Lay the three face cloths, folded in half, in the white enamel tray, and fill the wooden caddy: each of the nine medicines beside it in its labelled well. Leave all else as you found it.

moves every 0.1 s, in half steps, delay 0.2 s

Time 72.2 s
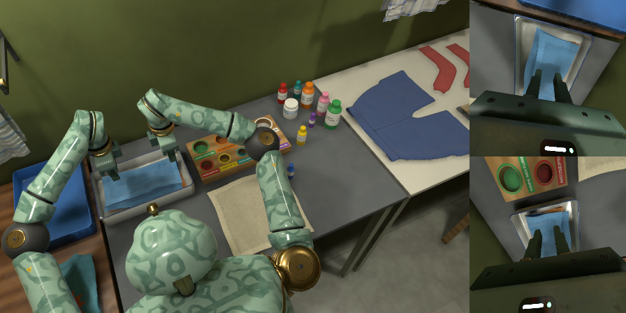C553 R443713408499600502537502407025e511681392 L404713392499600502463497593025e376681329

R511498490496500498500 L511498490
R507500495 L508500493
hold
hold
R501498498
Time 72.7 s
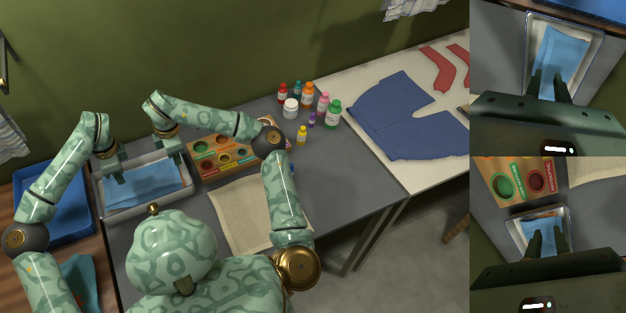C553 R447713405500600500537500407025e514681392 L407713389500600500463500593025e375680329

hold
R501498498500500500526 L503498499500500500525
R508498497 L508498497
R516498494 L516498494
R529498492 L530498492
R541498489 L543498490
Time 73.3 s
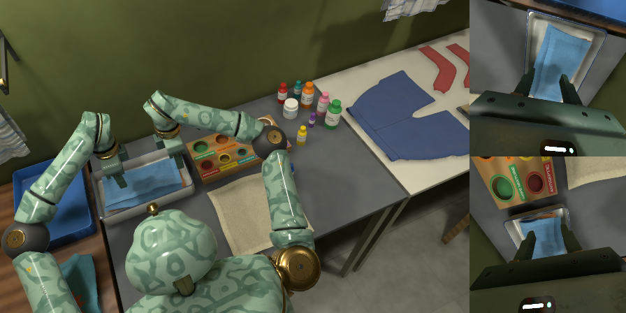C553 R448712404500600500537500407051e515681393 L409713389500600500463500593050e376680329

R553500488 L553498488
R558500486 L558500486
R561500485 L561500485
R559500484 L561502485
R559500484 L561502485
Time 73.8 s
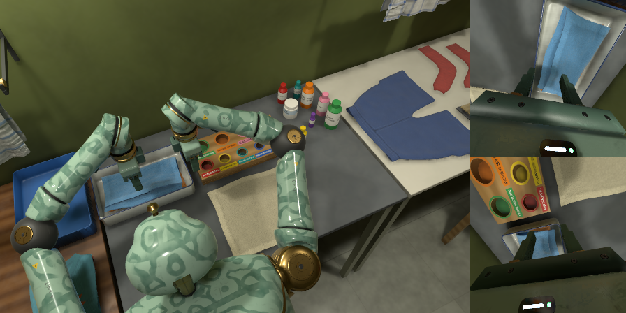C553 R462713401500600500537500407051e530682394 L423713386499600500463500593050e381681332

R559500484 L559502484
R559500484497500501500 L559502484
R557502483 L559502484501500498500
R556504485 L557504483
R556502485 L556504485
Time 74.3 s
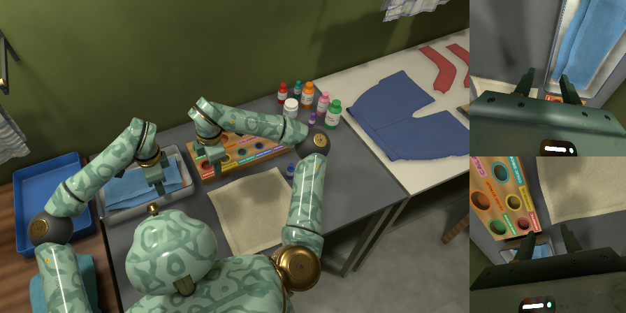C553 R478714397499600499537500407051e546685392 L439714382500600500463500593050e388682336

R554502484 L556504485
R555504482 L556506485
R555504482 L554506484
R554504484 L554506484
R554506484 L555506482
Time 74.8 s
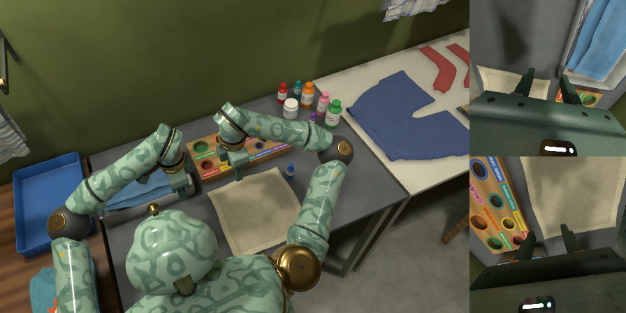C553 R494715393499600500537500407051e560688387 L454716378500600500463499593050e397683339

R554508484 L555508482
R557512483 L557512483
R557516483 L557518483
R557522483 L557522483
R555526482 L557526483
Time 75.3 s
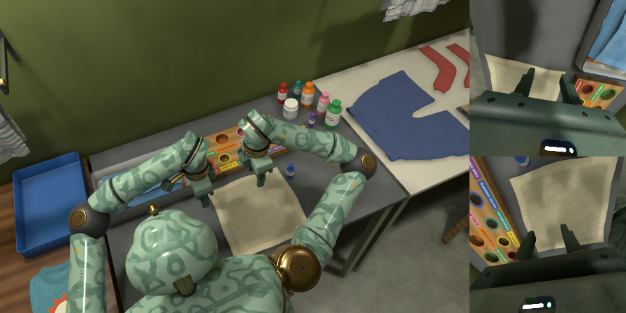C553 R509719389499600500537500407051e574692378 L470719374499600500463499593050e408686342

R553530483 L553530483e538532509
R548532483 L548532483
R541534484 L541534484
R533536483 L533536483
R524540483 L524540483
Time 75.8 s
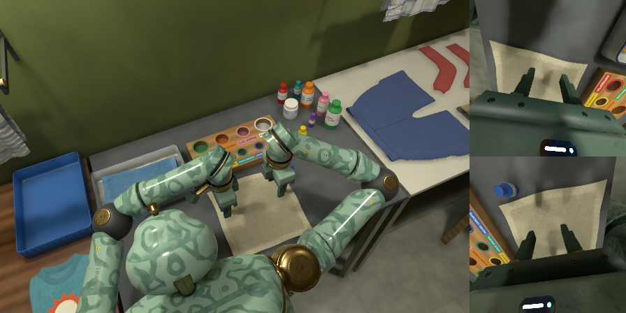C553 R522727385499600500537500407051e587700367 L483728370499600500463499593050e419693344

R517538488 L517538488
R511528492 L510528494
R505516494 L504518495
R502506496 L502508496
hold
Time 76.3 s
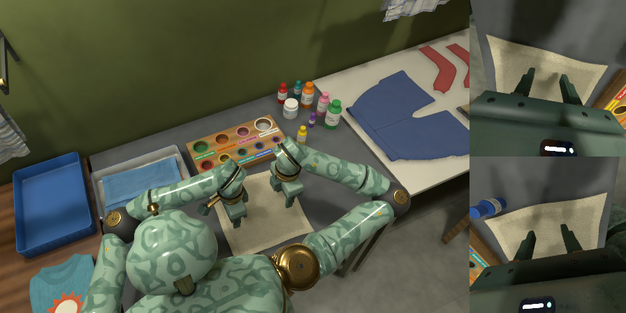C553 R527736382500600500537500407051e592704361 L487737367499600500463499593050e421699345

hold
R498500499 L499500497
R500504500 L498502499
R501506498 L500506500
R501510498 L500510500
R500512500 L500514500
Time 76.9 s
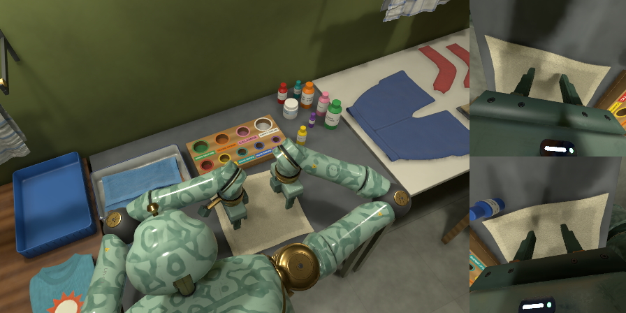C553 R527737382500600500537500407051e592705360 L487738367500600500463499593050e421700345

R500514500 L499516502
R500514500 L499516502
R500514500 L500514500
R500514500 L500512500
R501512498 L500512500
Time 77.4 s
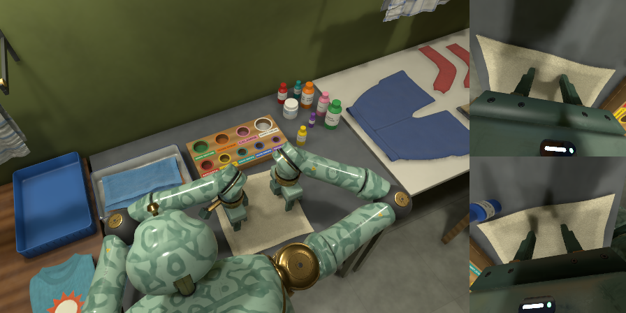C553 R527742382500600500537500407051e592706359 L487742367499600500463500593050e420703345

R501506498 L500508500
R501504498500500500497 L500504500
R500504500500500500509
hold
hold
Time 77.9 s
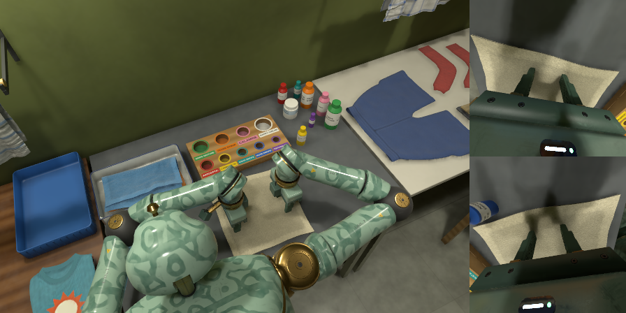C553 R527743383500600500537500407049e593706359 L487744368500600500463500593050e420704345

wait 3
R501504498
hold
hold
R500504500498500499497 L500504500500500500497
hold
R501504498500500500497
L500504500500500500497
R501504498498500499497
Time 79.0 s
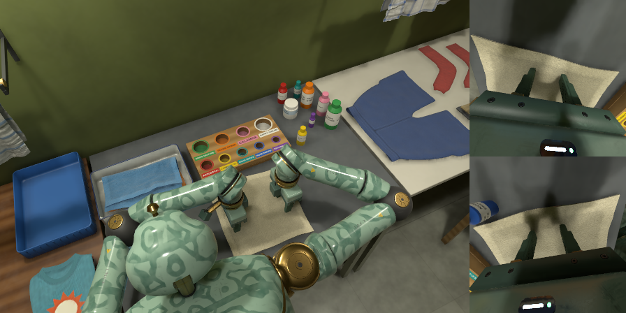C553 R527743383500600500537500407045e593706359 L487744367500600500463500593048e420704346

L500504500500500500497
R500504500500500500497
L500504500500500500497
R501504498499498502497
L500504500502500501497
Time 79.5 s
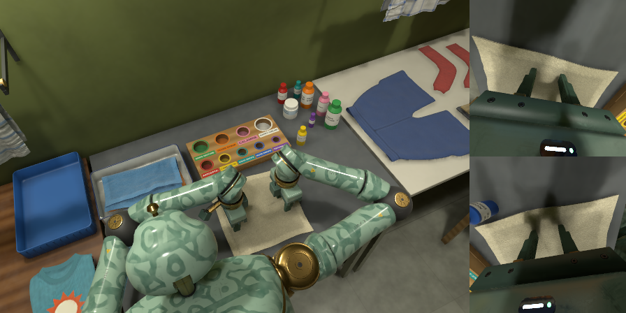C553 R527743383500600500537500407041e593706359 L487744367500600500463500593042e420704346

R501504498498500499497
L500504500500500500497
R500504500498500499497
R501504498500500500500 L499504502499500502497
R501504498500500500497
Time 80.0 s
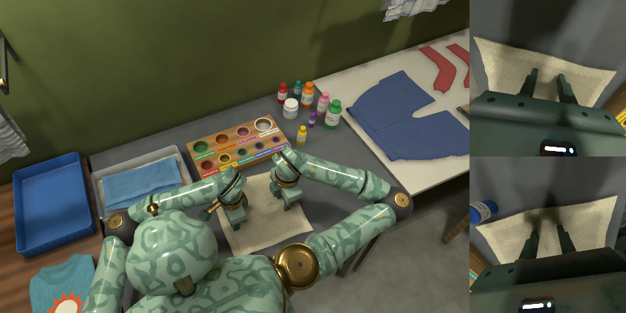C553 R527743383500600500537500407035e593706359 L487744367500600500463500593039e420704346

L500504500500500500497
R500504500498500499497
L500504500500500500497
R501504498500500500497
L500504500502500501497
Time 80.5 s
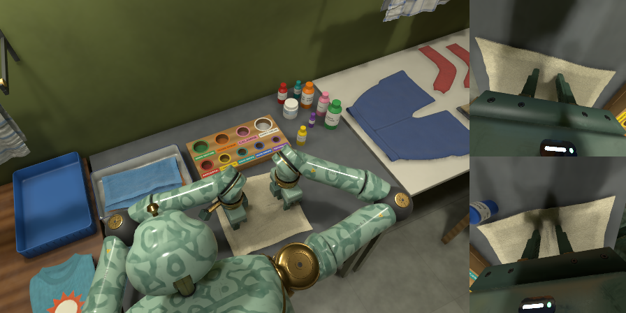C553 R527743383500600500537500407031e593706359 L487744368500600500463500593033e420704346

R501504498500500500497
L500504500500500500497
R500504500498500499497
L500504500500500500497
R502504501500500500497
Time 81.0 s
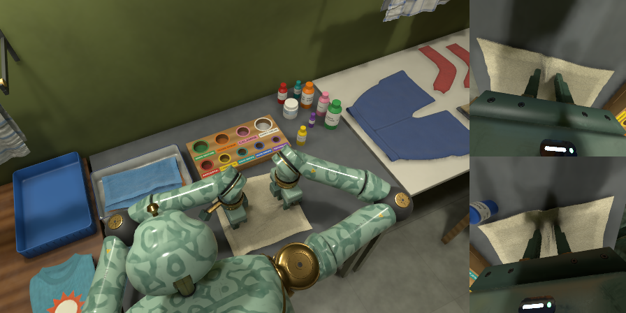C553 R527743382500600500537500407025e593706359 L487744368500600500463500593029e420704346

L500504500499500502497
R501504498500500500497
L500504500500500500497
R501504498498500499497
L500504500500500500497
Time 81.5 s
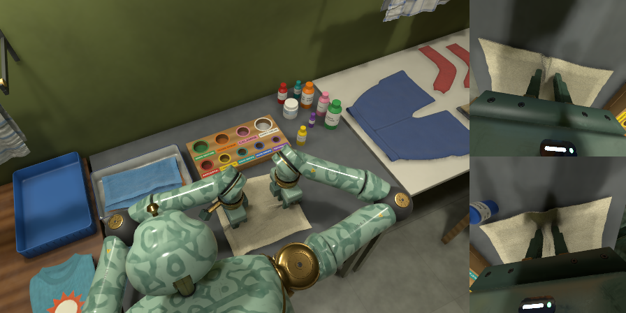C553 R527743382500600500537500407020e593706359 L487744367500600500463500593023e420704345

R500504500500500500497
L500504500500502500497
R501504498500500500497
L500504500500500500497
R502504501500500500497
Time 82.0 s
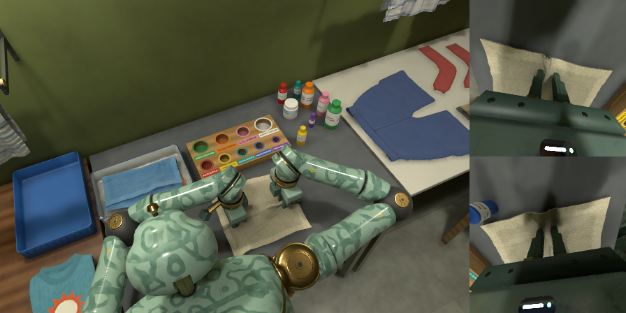C553 R527743382500600500537500407015e593706359 L487744368500600500463500593019e420704346

L500504500502500501497
R500504500498500499497
L500504500499500502497
hold
L500504500500500500497
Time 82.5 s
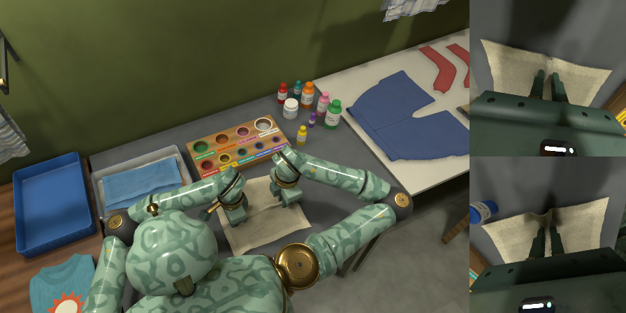C553 R527743382500600500537500407012e593706359 L487744368500600501463499593014e420704346

hold
L499504502500500500497
hold
hold
hold
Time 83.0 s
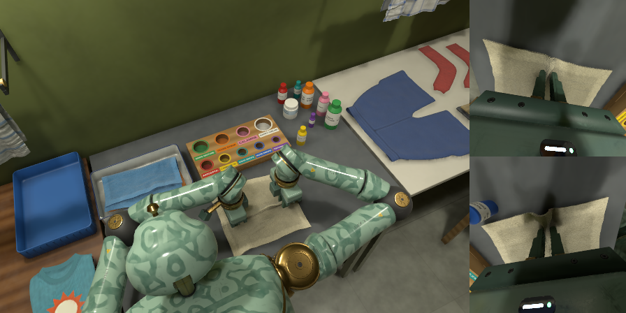C553 R527743382500600500537500407012e593706359 L487744367500600500463500593010e420704346

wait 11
R501504498500500500495 L499504502502500501496
hold
hold
L499504502500500500497
R500500500500500500496 L499500502
R500496500 L497496501
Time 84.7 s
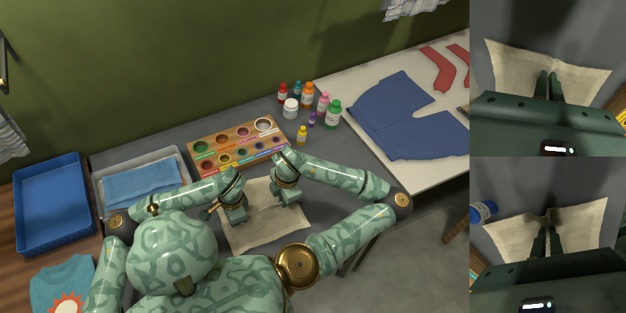C553 R527743382500600500537500407010e593706359 L487744367500600500463500593006e420704346

R500486500 L497488501
R498474499 L497478501499500502497
R496464498500500500497 L496466498
R494456499 L493456497
R490452497 L490452497
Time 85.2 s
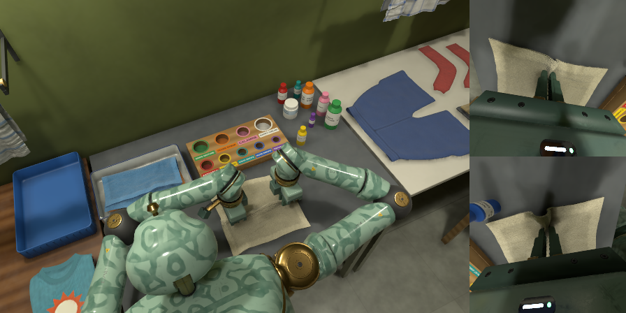C553 R526740382500600500537500407006e592705361 L487740368500600500463500593005e420700345

R487450498 L488448497
R483446498500500500497 L484446497
R479446499 L479448499
R475450497e472470526 L474450499
R472452498e472468526 L472452498
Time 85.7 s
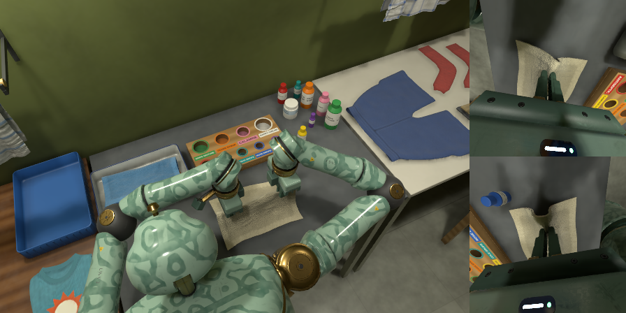C553 R523726382500600500537500407005e586700368 L484726367500600500463500593004e418690344

R470458497e470468525 L469456496
R466464497 L467464495
R462468495 L462468495
R461472494 L459472493
R456474494 L456474494
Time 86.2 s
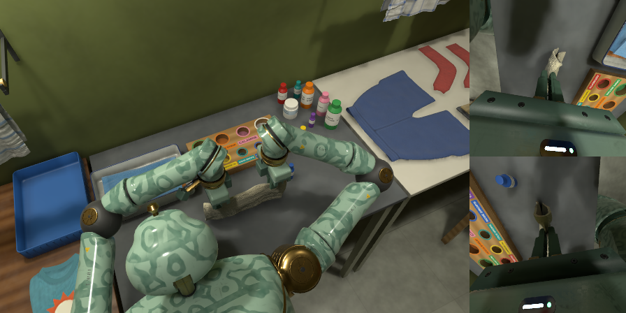C553 R515714382500600500537500407005e578691375 L475714367500600500463500593004e411683341

R451474492 L452474493
R449476491 L449476491
R447478490 L447480490
R446482492 L446482492
R444484491e451476519 L444484491
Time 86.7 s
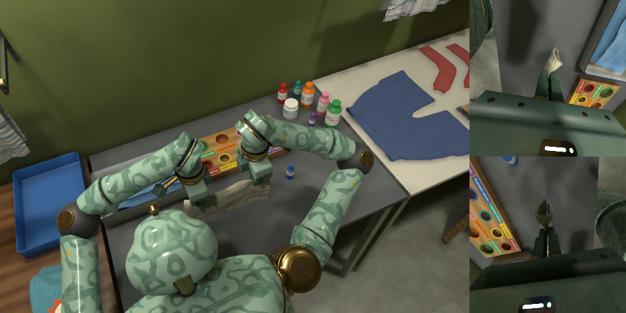C553 R502707380500600500537500407005e564685383 L462708365500600500463500593004e399678338

R447488490e454474513 L445488489
R447490490 L447490490
R447494490 L449492491
R449496491 L449494491
R449496491 L449494491
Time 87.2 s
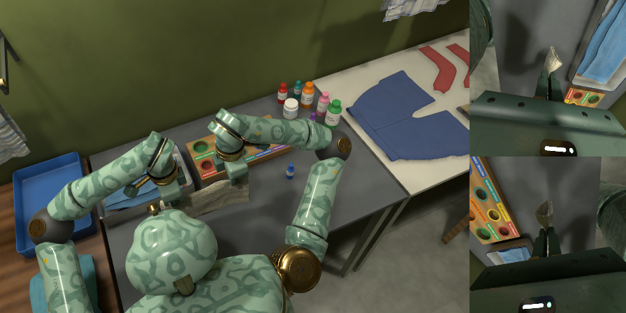C553 R487704377500600500537500407005e550679388 L447704362500600500463500593004e386677333

R450496489 L450494489
R449496491 L448496488
R447496490 L447496490
R447498490 L447496490
R447498490 L448496488
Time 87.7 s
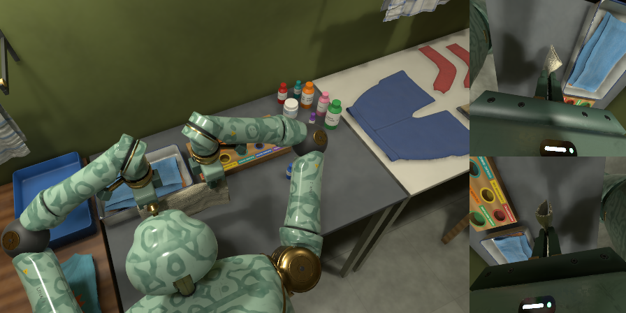C553 R473703375500600499537499407005e535677391 L433703360500600500463500593004e374677326

R448496488 L448496488
R450498489 L448496488
R452498490 L450498489
R455498492 L454498489
R464498492 L462498491
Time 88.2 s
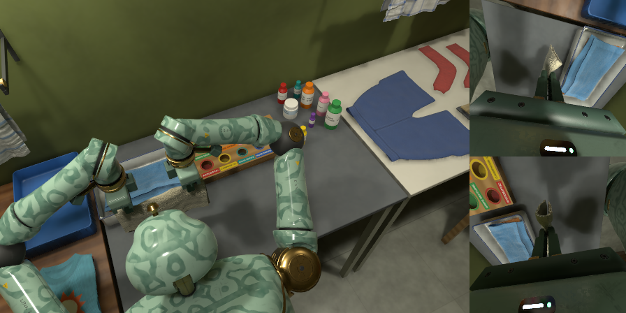C553 R458702372500600499537499407005e521675391 L418703357500600500463500593005e364676317

R472498493 L472498493
R482500496 L482498496
R490500497 L488498497
R496498498
hold
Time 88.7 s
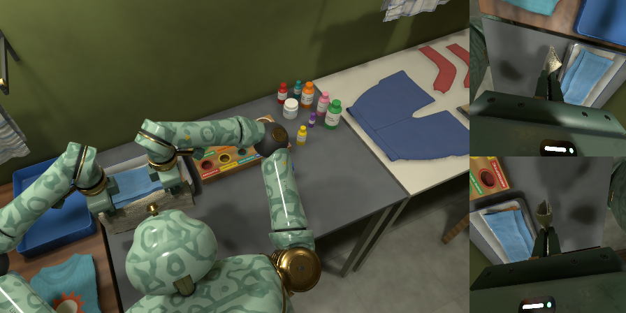C553 R450702371500600499537499407005e514675390 L410703356500600500463500593005e360676312

hold
hold
hold
hold
hold
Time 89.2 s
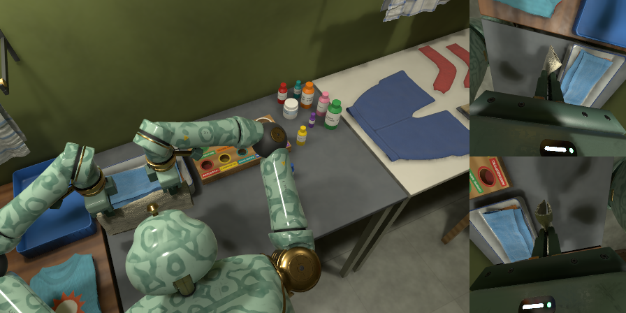C553 R449702371500600499537499407005e514675390 L410702356500600500463500593005e360676312

hold
hold
hold
hold
hold
hold
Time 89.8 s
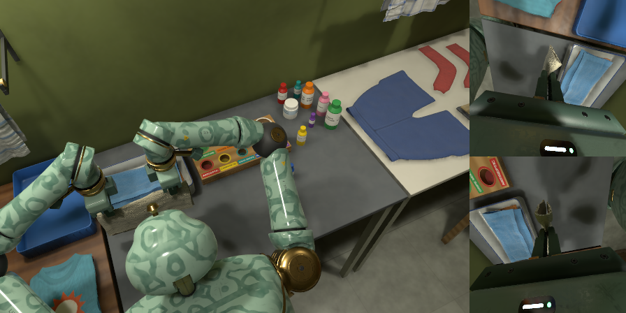C553 R449702371500600499537499407005e514675390 L410702356500600500463500593005e360676312

hold
R500500500 L500500500
R499500502 L499500502
R497500505 L497500505
R497500510 L496500509502500501500
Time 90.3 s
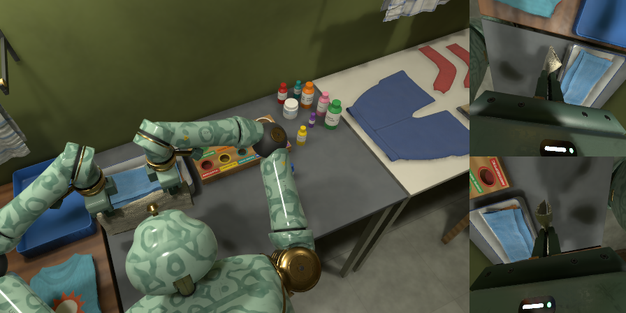C553 R449702371500600499537499407005e514675390 L410703356500600500463500593005e360676312

R496502513 L494502513
R494504517 L492504516
R493506519 L493506519
R492506521 L492506521
R492504521 L490504520
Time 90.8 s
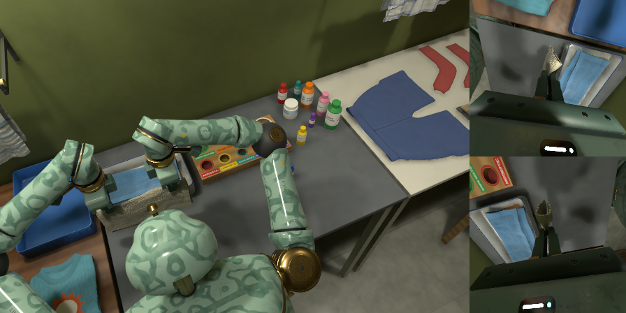C553 R448703375500600499537499407005e513675390 L408704360500600500463500593005e361677313

R492506521 L490506520
R494506522503500499500 L492506521
R494506522 L492506521
R493506519 L491506518
R493508519 L491508518
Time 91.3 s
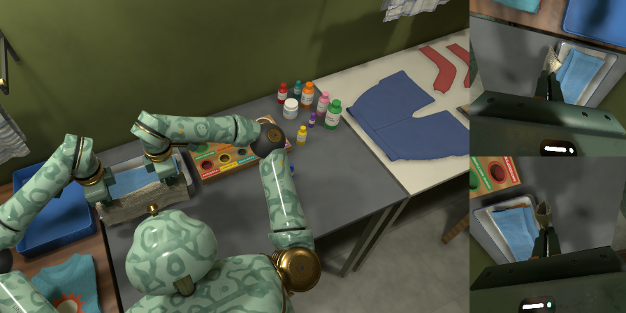C553 R445705381500600500537500407005e512675390 L406706366500600500463500593005e362677315

R492508521 L492508521
R494510522 L492508521
R495510520 L491510518
R493510519 L491510518
R493510519 L491510518
